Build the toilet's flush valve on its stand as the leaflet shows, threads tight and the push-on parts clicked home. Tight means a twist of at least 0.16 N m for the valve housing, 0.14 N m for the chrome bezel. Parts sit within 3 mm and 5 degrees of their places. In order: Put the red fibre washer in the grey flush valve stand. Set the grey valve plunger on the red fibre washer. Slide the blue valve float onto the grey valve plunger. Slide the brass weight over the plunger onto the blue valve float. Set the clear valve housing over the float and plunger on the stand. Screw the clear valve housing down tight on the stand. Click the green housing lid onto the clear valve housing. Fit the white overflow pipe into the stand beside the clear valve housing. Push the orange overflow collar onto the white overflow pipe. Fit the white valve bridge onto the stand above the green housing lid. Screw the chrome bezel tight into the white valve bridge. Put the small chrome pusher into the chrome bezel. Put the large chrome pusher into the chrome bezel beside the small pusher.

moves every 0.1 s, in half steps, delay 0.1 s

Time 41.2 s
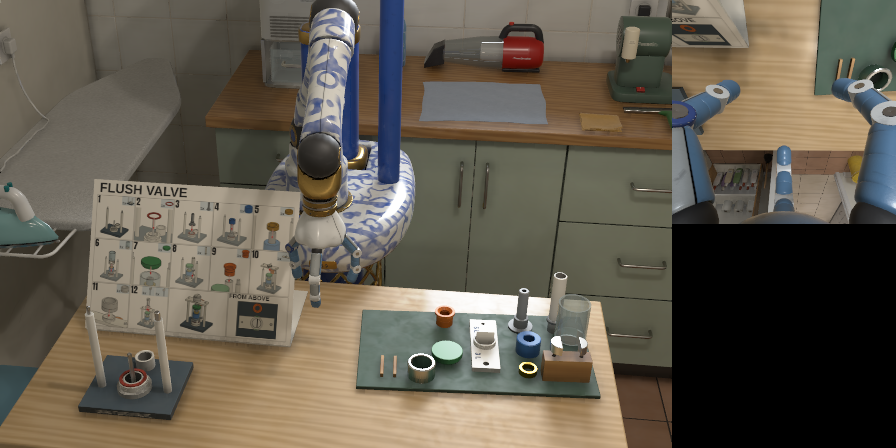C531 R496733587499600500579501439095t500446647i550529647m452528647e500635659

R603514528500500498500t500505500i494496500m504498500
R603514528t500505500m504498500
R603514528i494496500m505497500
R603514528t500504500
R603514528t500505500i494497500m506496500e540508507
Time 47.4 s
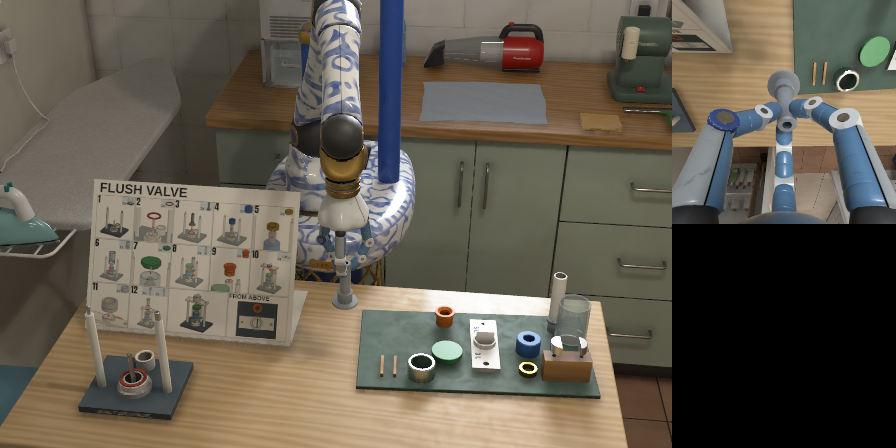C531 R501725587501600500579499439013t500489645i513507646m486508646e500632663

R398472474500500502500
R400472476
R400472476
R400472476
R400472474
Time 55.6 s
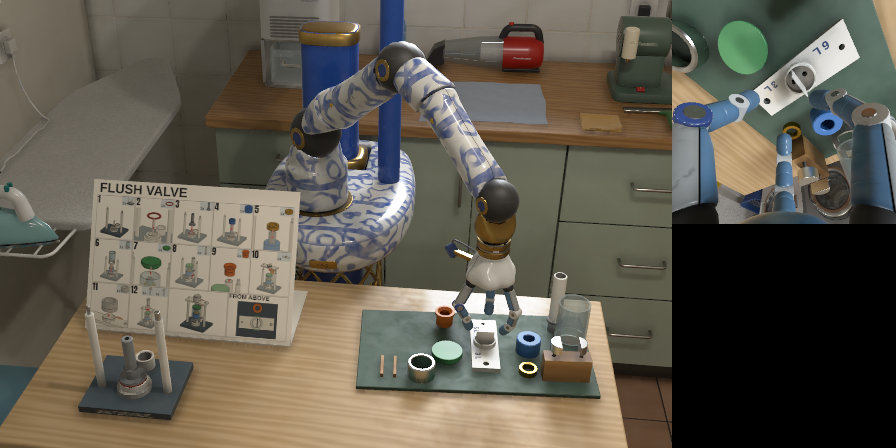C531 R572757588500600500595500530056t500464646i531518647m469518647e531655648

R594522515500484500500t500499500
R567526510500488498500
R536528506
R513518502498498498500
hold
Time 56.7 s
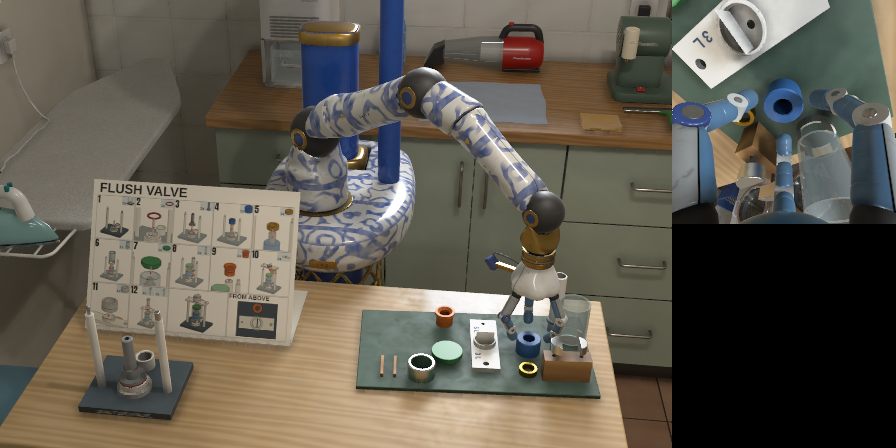C531 R590764591500600500591500540057t500463647i531518647m469518647e541667646

R502526498
R502526500
R500520500
hold
R498502500
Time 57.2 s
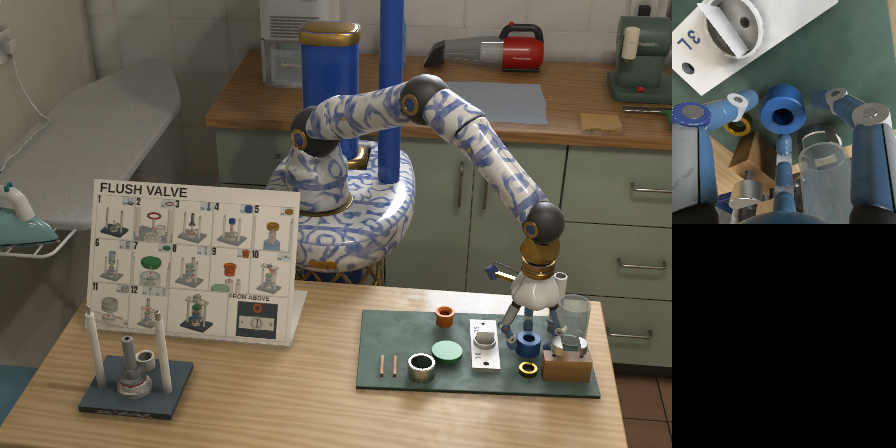C531 R590770591500600500591500540057t500463647i531518647m469518647e543670645

hold
hold
Rt500505500i495497500m505497500
R500500498
Rt500505500i495497500m505497500
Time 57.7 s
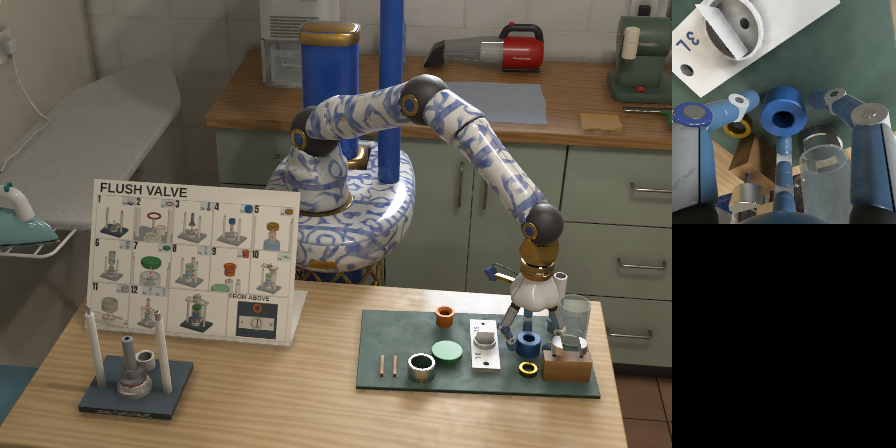C531 R590770591500600500591500540055t500464647i531518647m470518647e543670645

R500502500t500505500i495497500m505497500
Rt500505500i495497500m505497500
Rt500505500i498499500m501499500
R500498500t500507498i490494496m511494496
R500494500t500515494i480488490m521488489
R500478500t500521490i472484484m529483483
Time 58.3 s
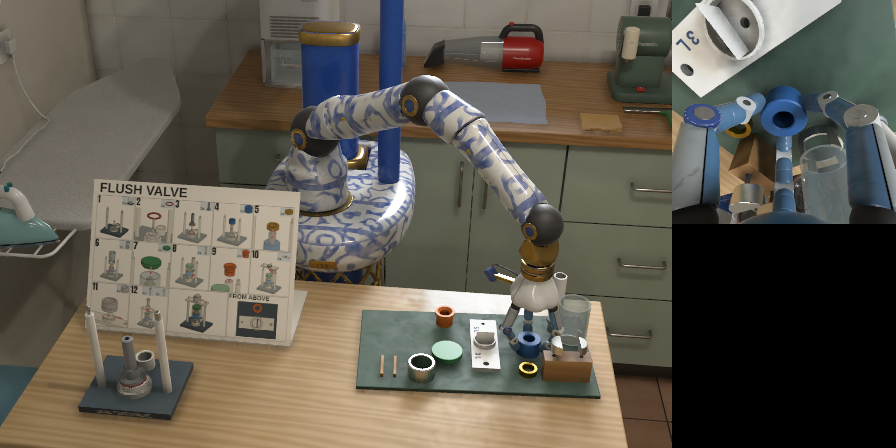C531 R590770591500600500591500540042t500471647i525515647m475514647e543670645

R494460499m528484484e494478511
R473442497500504500500m527485485e483460515
R450432493500508500500e468446514
R421442488502514500500e455442510
R399462484502518500500
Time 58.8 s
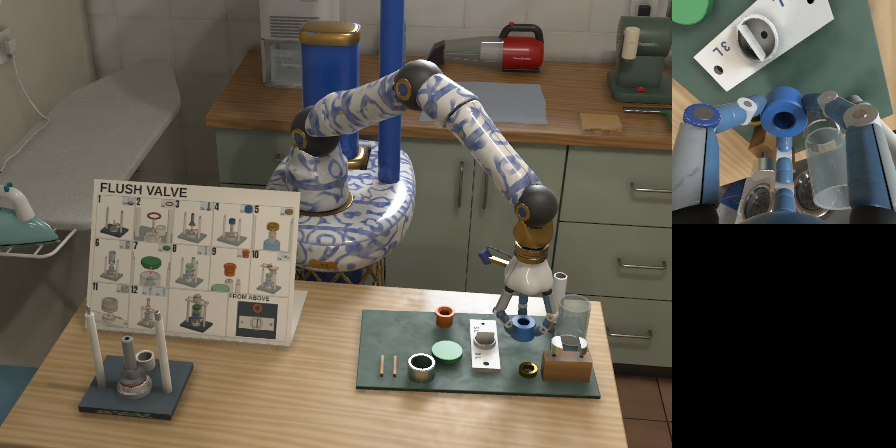C531 R585758590500600499593500538039t500473646i524514646m476514646e538662648

R393472483500518500500
R391472484500518502500
R391472484500518502500
R391474482502518502500
R391474482502518502500
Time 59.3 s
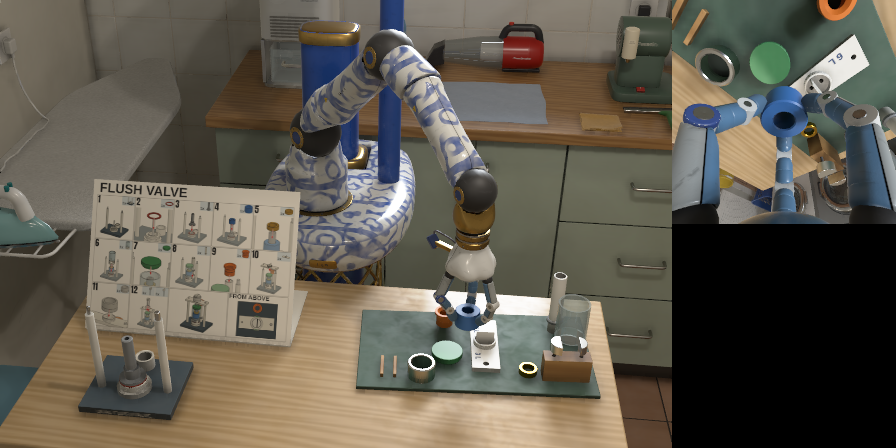C531 R557750586500600499598500522039t500473646i524514646m476514646e524648650

R391474484500518502500
R391474484500520502500
R389474484500520500500e462484505
R391474484500518500500
R391474484500518502500
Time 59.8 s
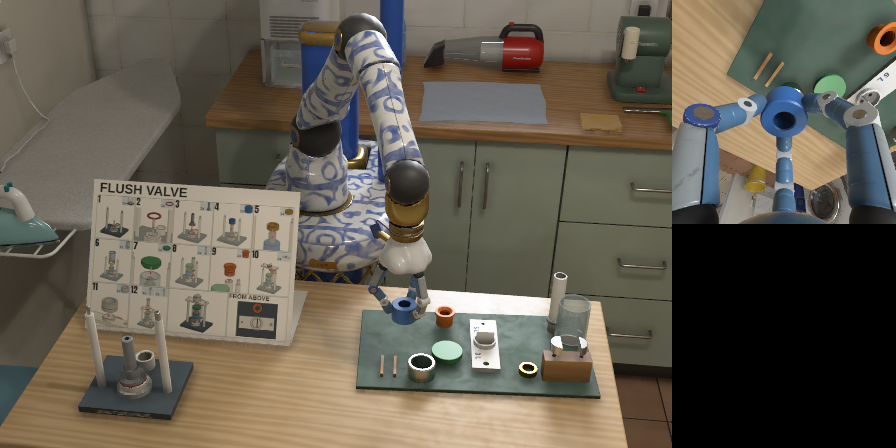C531 R530744582500600500600500506039t500473646i524514646m476514646e511642651

R391474484500518502500
R391474484500518502500
R391472484500518500500i472486485
R391474484500518500500
R389474484500518502500
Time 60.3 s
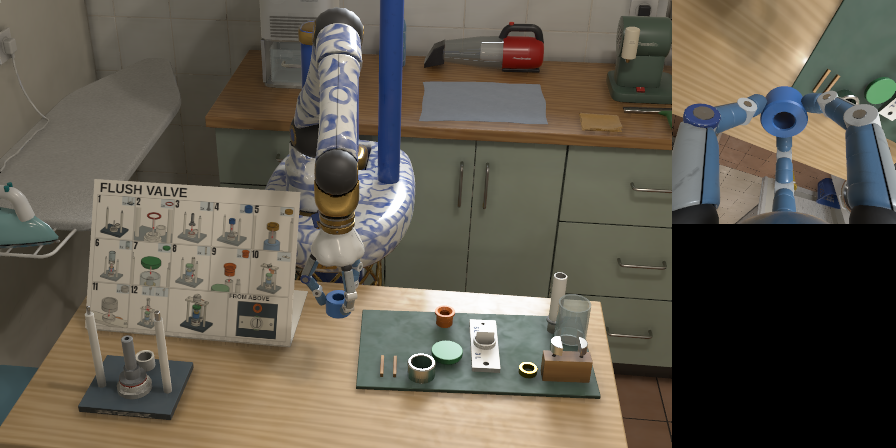C531 R498736577501600500599499487039t500473646i524514646m476514646e500639651

R391474484500518502500e472508483
R393474485500518500500
R393474483500520500500
R391476484500520502500
R391474484500518502500
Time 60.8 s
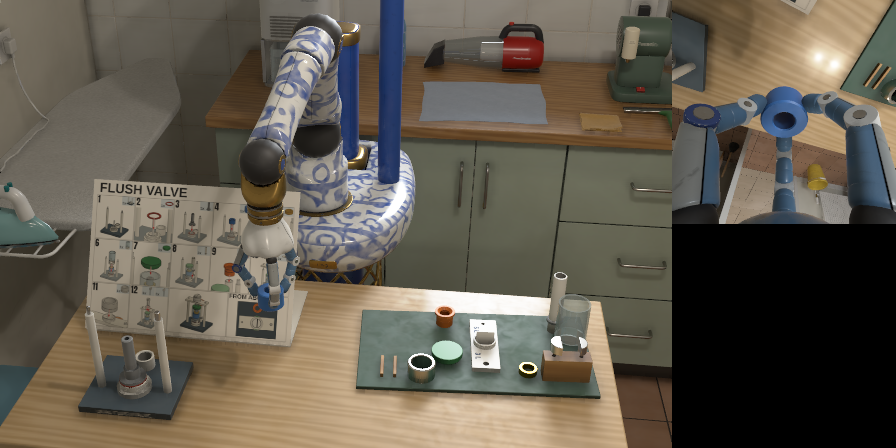C531 R468729573501600500595499470039t500473646i524514646m476514646e491641647

R392474486500518502500
R392474486500518500500
R393476485498518500500
R393476483498518500500
R393480485500518502500
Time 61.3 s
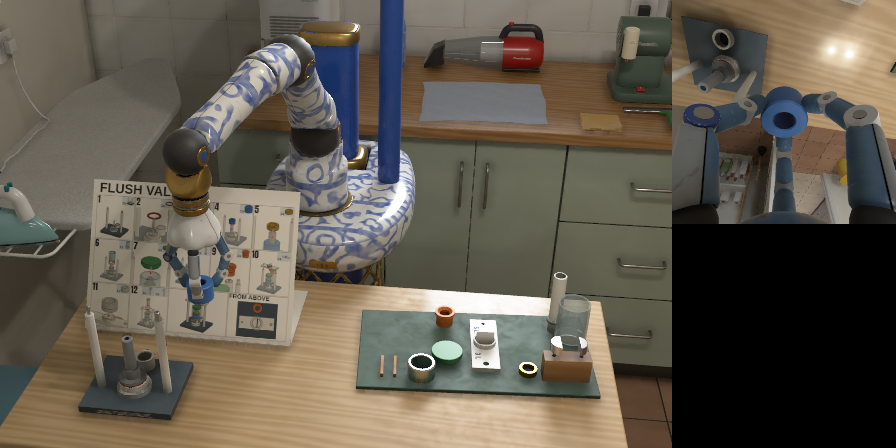C531 R439722568500600500589500454039t500473646i524514646m476514646e477649639

R395488485500518502500
R406514485498516500500
R418542487498514500500
R443566490498510500500
R468576494
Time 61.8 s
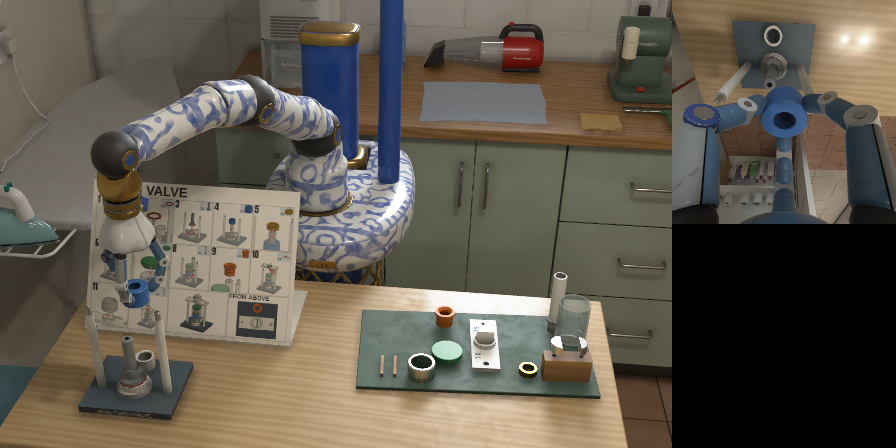C531 R412723565500600500580500440039t500473646i524514646m476514646e459666631

R487564498e504516487
R498546498e510506490
R502524498500502502500
R500506500
Rt500519492i472486485m528486485
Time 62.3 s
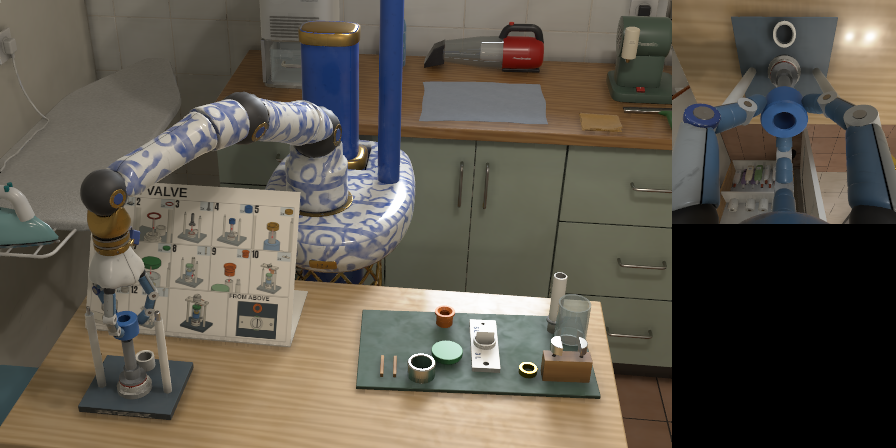C531 R408738564500600500579500438039t500473646i524514646m476514646e457671628

hold
hold
hold
R500508500
R502516500
R502518500
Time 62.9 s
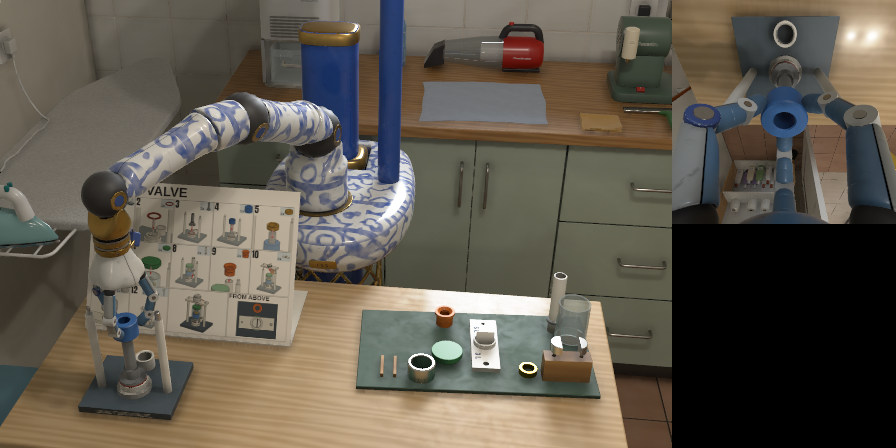C531 R408739564500600500578500438039t500473646i524514646m476514646e458671628

R500516500
R500522500
R500532500
R500538500
R500542500
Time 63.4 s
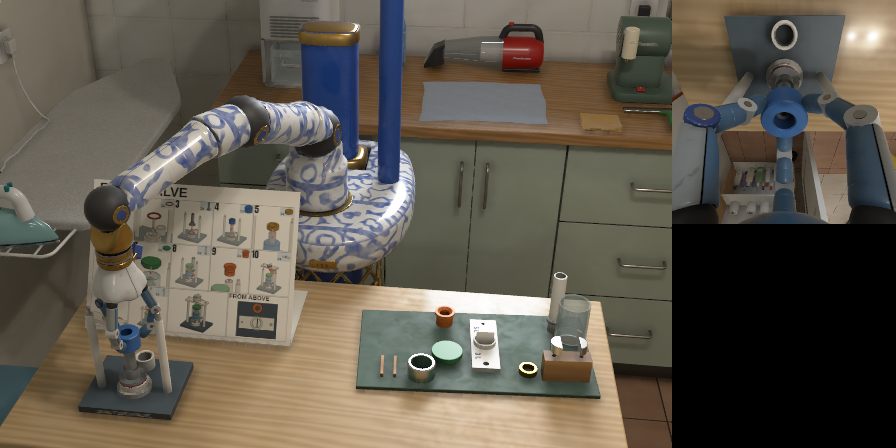C531 R408746564500600500578500438039t500473646i524514646m476514646e458672627

R500542500
R500540500
R500530500
R500518500
R500508500
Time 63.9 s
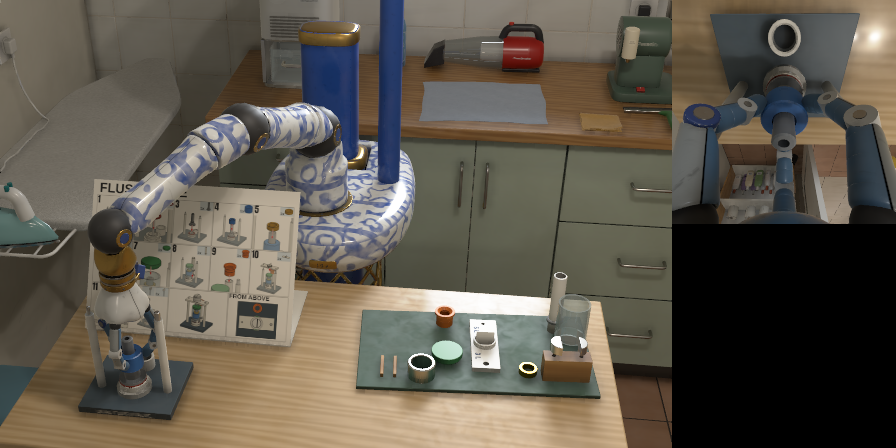C531 R408755564500600500578500438039t500473646i524514646m476514646e458675626

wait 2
R500502500t500510496i485493494m515493494
R500504500t500499500i499500500m501500500
Ri501500500m499500500
R500500500t500499500i501501500m499501500
R500484500t500498500i501501500m499501500
R500462500t500498500i502501500m498501500
R500436502t500493500i506503500m494503500
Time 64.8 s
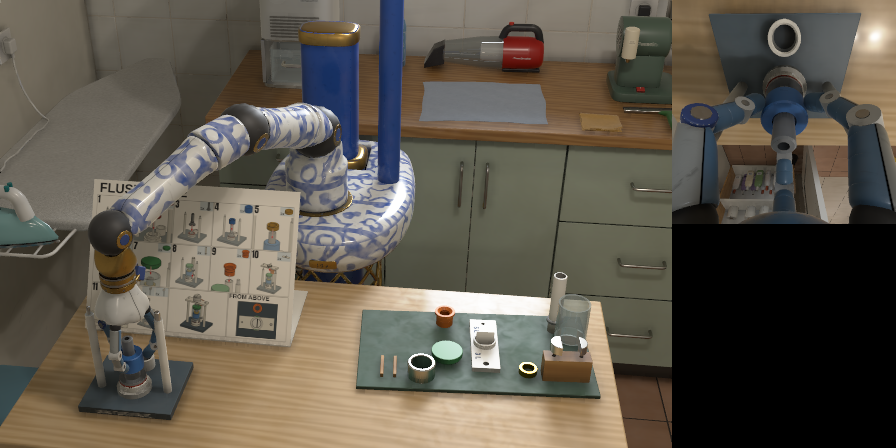C531 R408755563500600500578500438045t500470646i526516647m474516647e458675626

R502418502i505503500
R508406500500498500500i503502500m496502500
R519406503
R543422504500496498500
R570440505500496498500t500501501m501499500
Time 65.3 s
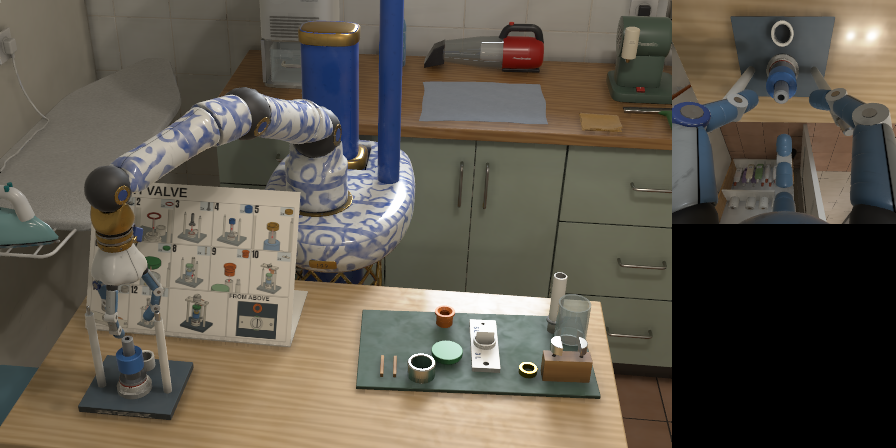C531 R410734564499600500579500439057t500463646i531518647m468519647e459668629

R591470505502494500500t500502500i495497499m505497499e568444516
R601498506502492500500t500501501i500499500m501499500e574450517
R603514507500492500500e571456519
R603520507500494500500i501501500
R605520507502494500500
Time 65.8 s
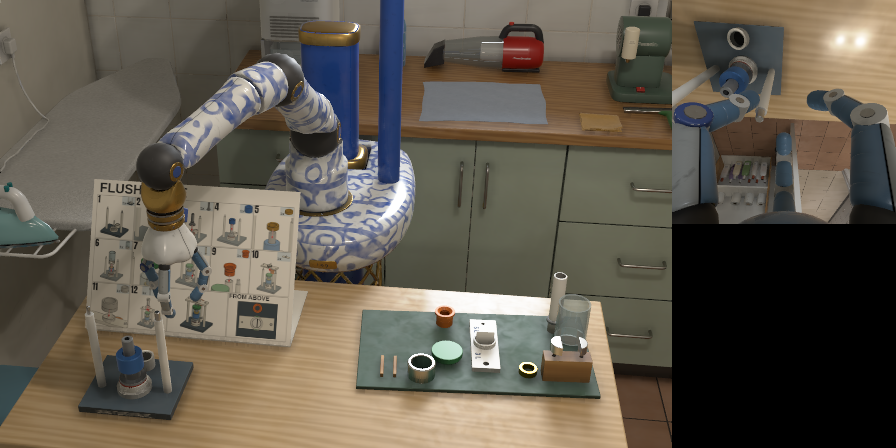C531 R434728565500600499583500444054t500464647i530517647m470517647e476654634

R607522506502492500500
R605522507502492498500
R605522507502492498500t500501499m501500500
R605522507500492500500i500499500
R605524507500494500500t500502500m501499500
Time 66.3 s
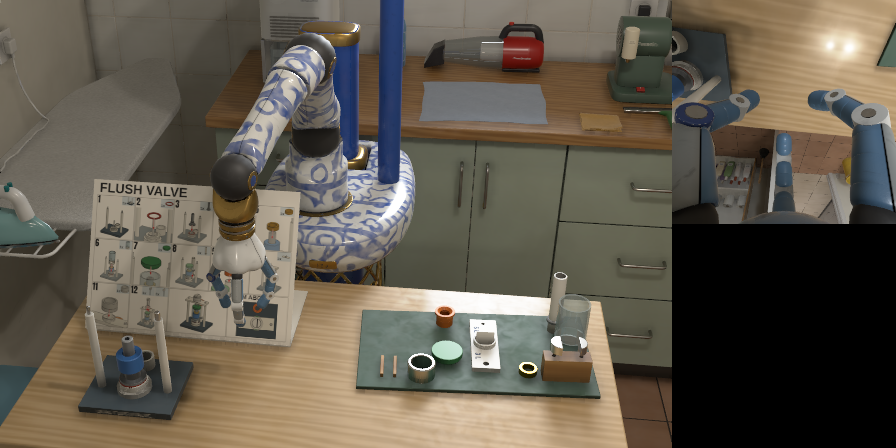C531 R462734567500600500586500449054t500465647i530518646m470517647e490647640

R605522507500494498500t500501500
R605522507500492498500e546498508
R605522507502492500500i499500500
R605522507500492500500
R605524507500492498500
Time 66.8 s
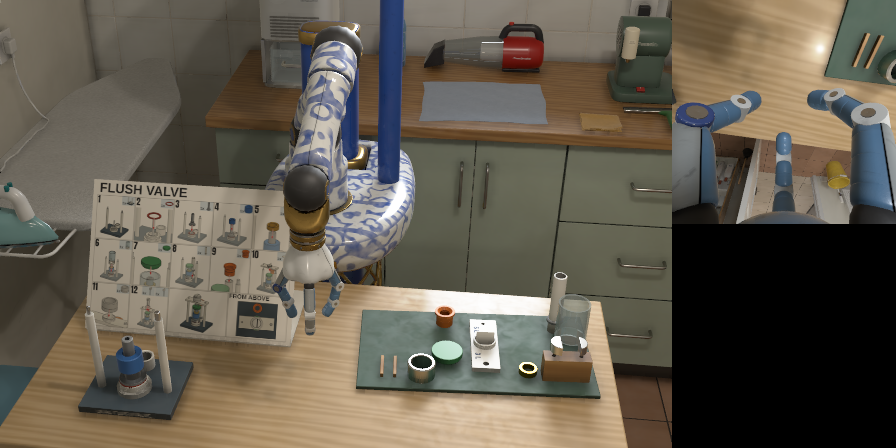C531 R491740569500600500590500455052t500466647i530517646m471517647e502645643

R605522507500492498500m501500500
R607522506500492500500t500501500
R607522508500494500500t500501500
R605524509500494498500t500504499i495497499m505497498
R605522507500492498500t500501500i499499500m501500500e549524499
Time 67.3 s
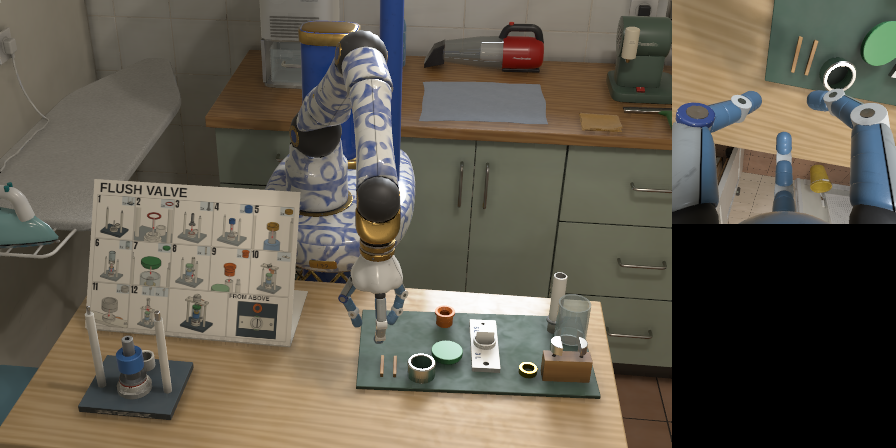C531 R520746571499600500592501462051t500467646i529517646m471517647e513648644

R605522507500492500500
R607522506500492500500m498501501
R605522507500492498500
R605524509500492498500i499500500m501499500
R605524509500492498500m500499500
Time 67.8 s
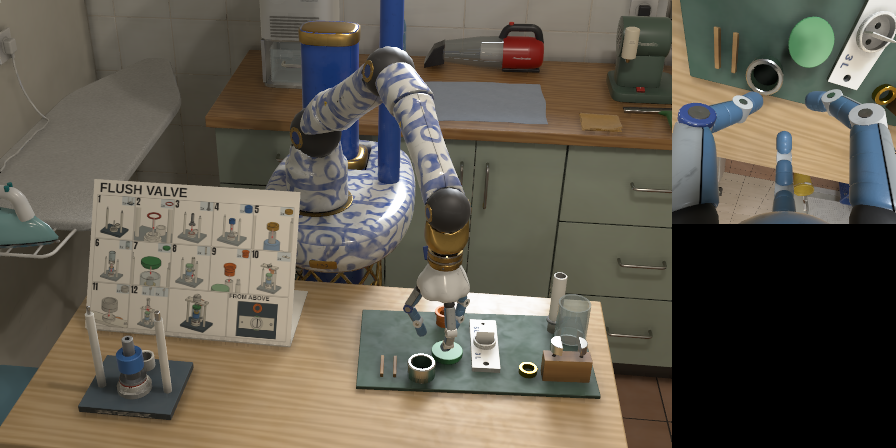C531 R548752572499600501595501468048t500468646i528516646m472516647e526656643

R605522509500492498500i500501500m501500500
R605522509500492498500t500501500i500500501
R603526509498492498500
R591536507498494498500i500499500
R572544505500494498500
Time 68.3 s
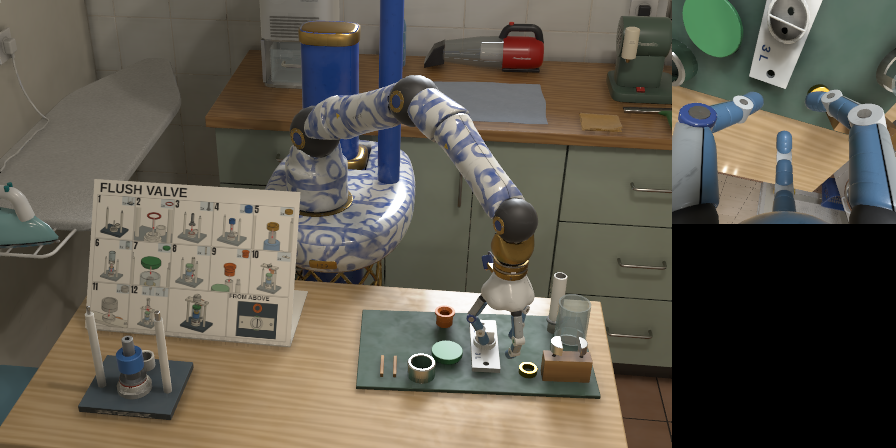C531 R574758574499600501597501475047t500469646i528516647m473516647e538670641

R541546502
R516538499
R504520499
hold
R498500500
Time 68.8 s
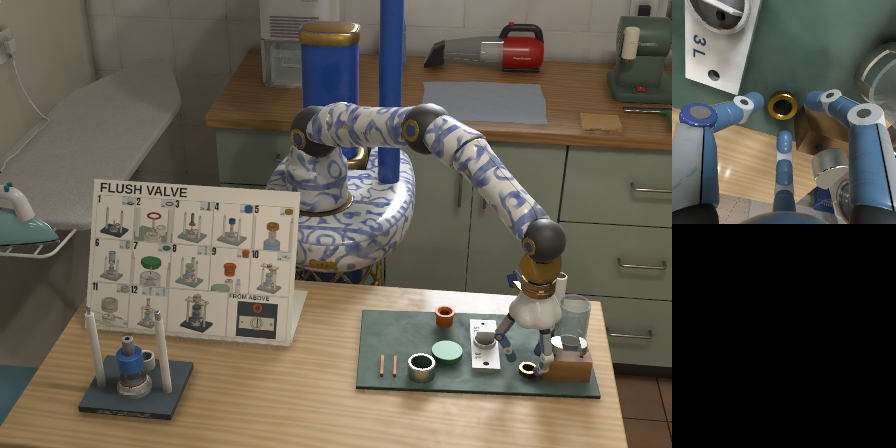C531 R588769575500600501598500478046t500469646i527515647m473516647e543682639

hold
R498500498
R498508498
R498516498
R500518498e509512502
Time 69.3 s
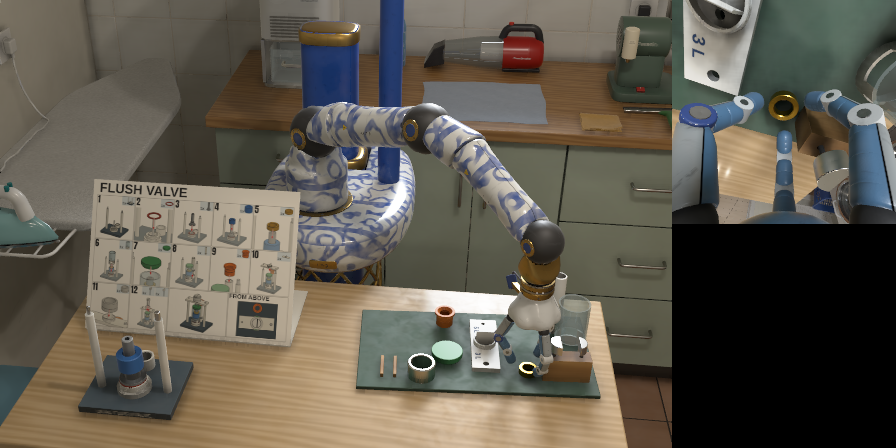C531 R587770575500600500598500478046t500469646i527515647m473516647e543682639

R500516498e509512502
R500510500e502506502
hold
hold
hold
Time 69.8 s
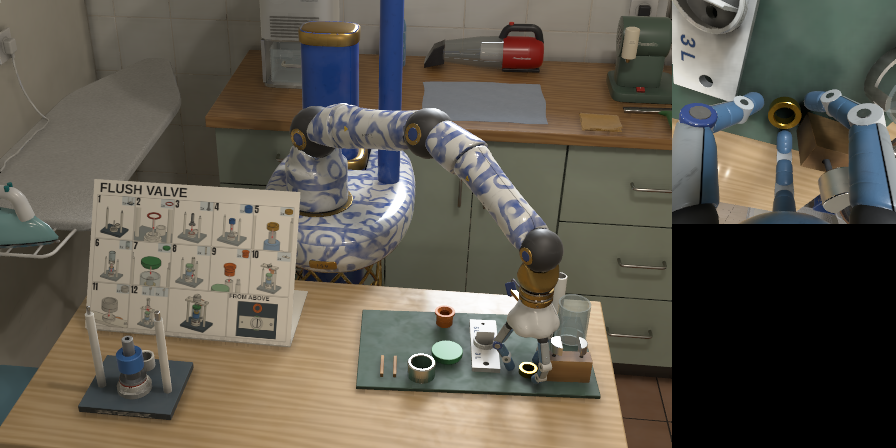C531 R587773575500600500598500478046t500469646i527515647m473516647e544684639

R500500500t500502500i498499500m502498500
R502502500t500504500i496498500m504497500
Rt500504500i496498500m504497500
R500500500t500504500i496498500m504497500
Rt500504500i496498500m504497500
Rt500504500i496498500m505498500
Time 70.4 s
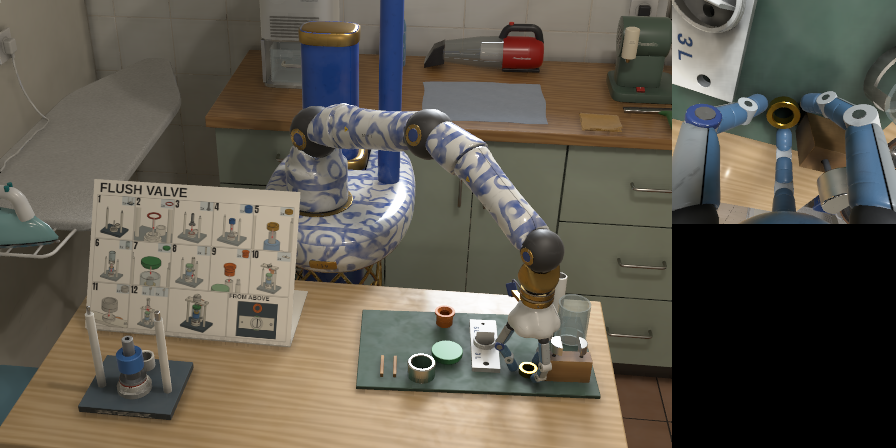C531 R587774575500600500598500478038t500473646i524514647m477513647e545685639

R500498500t500504500i496498500m505498500
R500494500t500499500i496498500m501500500
R498480500t500507497i490495496m510494495
R492464500t500515493i481489489m520488489
R463456499500502500500t500517493i481489489m520488488
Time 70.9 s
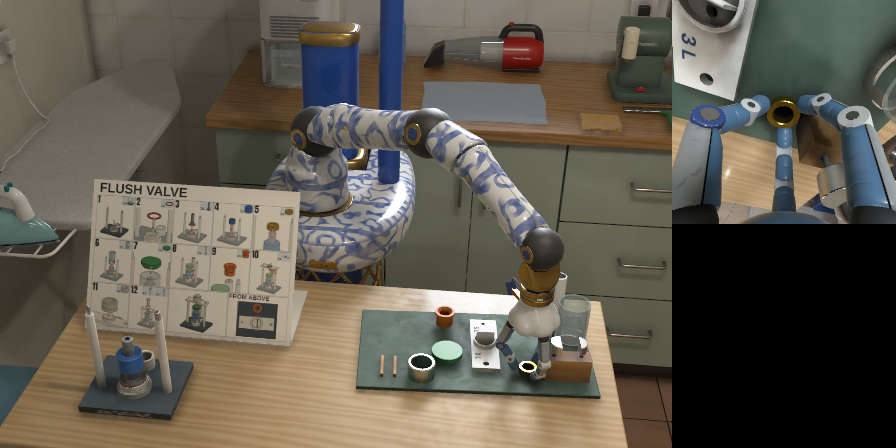C531 R587772575500600500598500478030t500476646i520511647m481511647e544684639

R430456495500506500500t500515494i483490491m518489490
R407460493500508500500t500516493i482490490m519488489
R397466493500508502500t500518492i479489488m521487487
R395470491500506502500t500520490i477487486m523485485
R393470492500508502500i476487485m525485484
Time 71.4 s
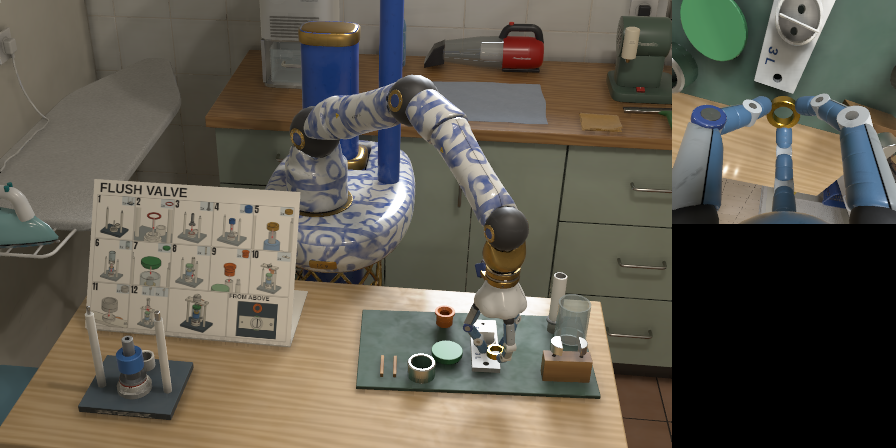C531 R569761574501600500596499473027t500478646i519510646m482511646e535667641

R393470492500508502500t500520490
R393470494502508502500m524484484e458460506
R393472494502508502500
R395472493500508502500
R395472493500508502500
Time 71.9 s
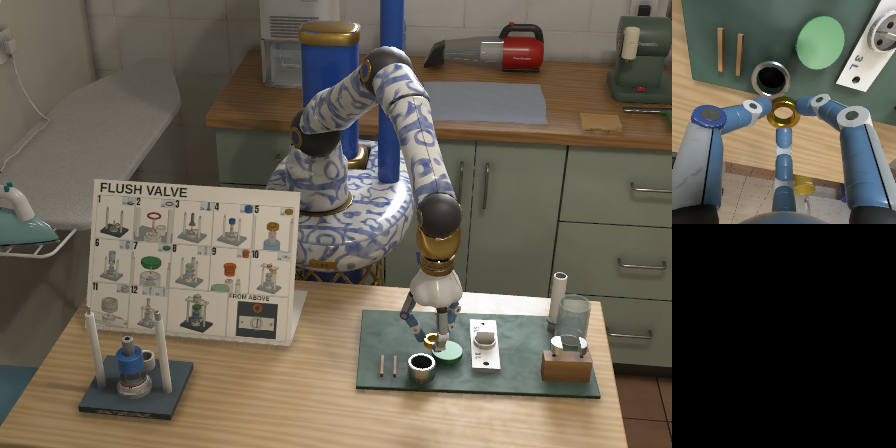C531 R540754572500600500594500466027t500478646i518510646m482510646e523654642

R395470493500506500500t500518491i479488487m522486486
R395470491500506500500t500514494i484491491m517488490
R393470492500508502500
R393472494502508502500e463490499
R395472493502508502500i483490491
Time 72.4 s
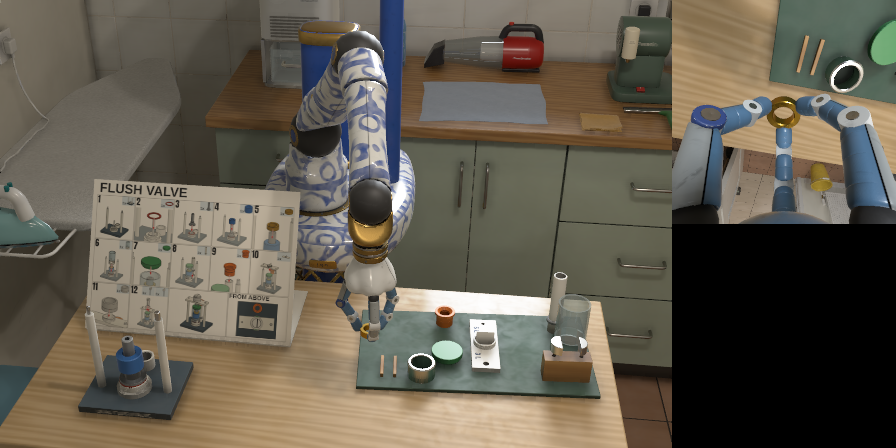C531 R514747570501600499592499461027t500478646i519511646m482510646e509647643

R395472493500508502500
R395472493500508500500
R395470493500506500500
R393470494500506502500
R393472496500508502500
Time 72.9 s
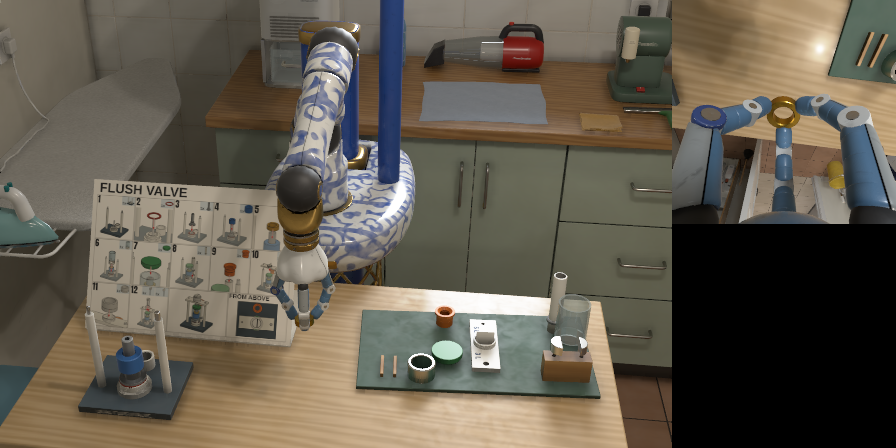C531 R483738568501600500589500454027t500478646i519510646m482510646e498646642

R395472495500508500500
R395472493500508500500e461512485
R395472493500508502500e462518481
R397472493500506502500
R395472493500506500500
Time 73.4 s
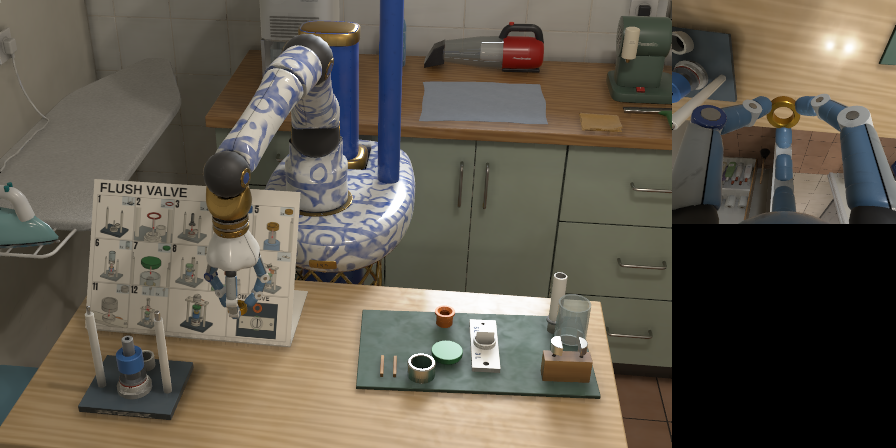C531 R457731567500600500585500448027t500478646i519510646m482510646e486648638

R395472495498508500500t500516493i482490490m517487490
R395474495498508500500
R397478495500508502500t500518492i480488489m520485488
R399488492500506502500t500520490i478487486m523484485
R409514493500506500500t500521489i477486485m524484484
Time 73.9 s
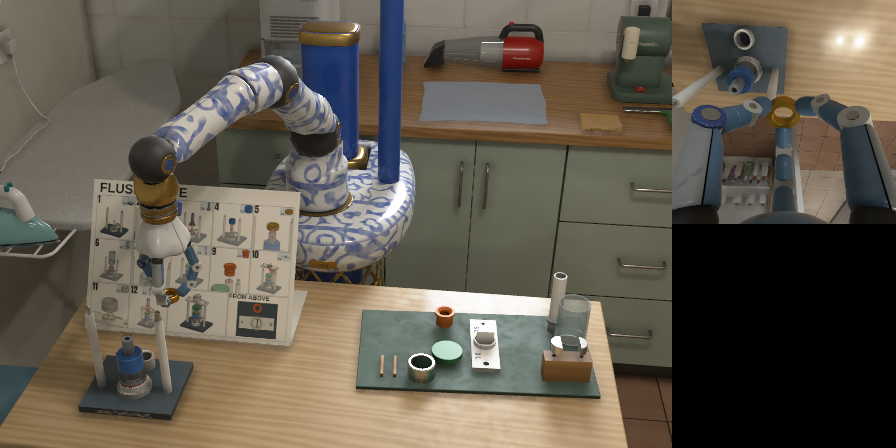C531 R426723565500600501581500442027t500478646i519510646m481510646e470657633

R422542496498506500500
R446564496i477486486
R473572497
R489564498
R498544498
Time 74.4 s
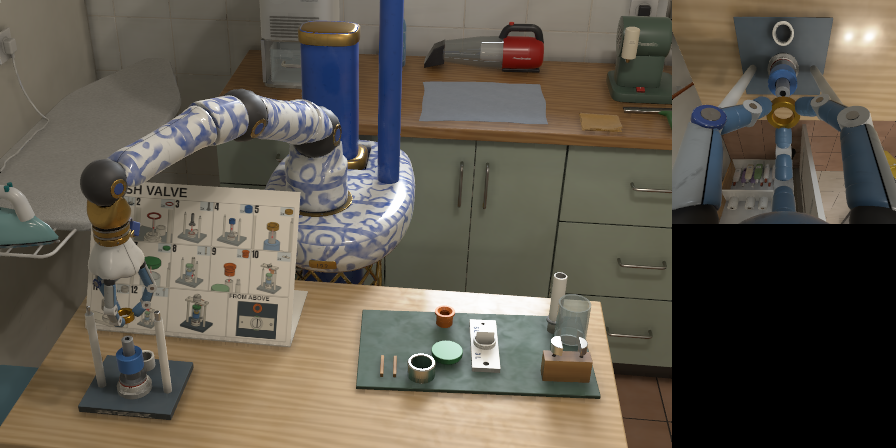C531 R408735564500600500579500439027t500478646i518510645m482510646e457670629

R500522500
hold
R500498500500502500500t500515493i484490491m517487490
Rt500514494i485490492m516487491
hold
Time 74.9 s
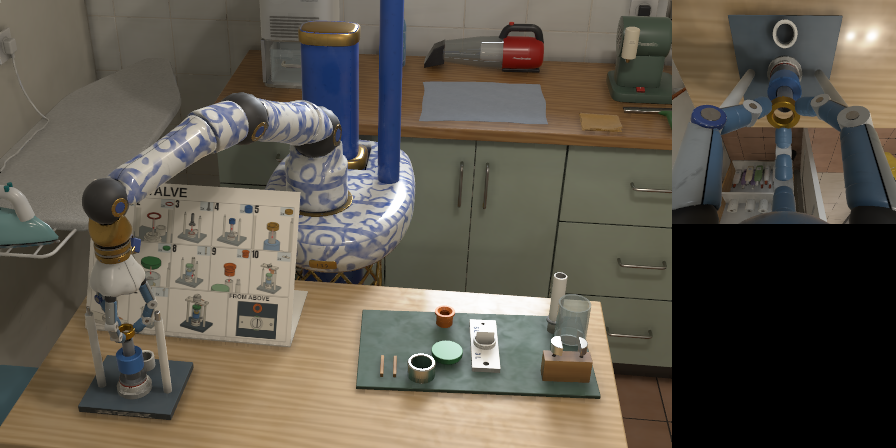C531 R408741563500600500579500438027t500478646i518510645m481510646e457671628

R502500502
R502506502502500502500
R502512500
R502514500
R502512500
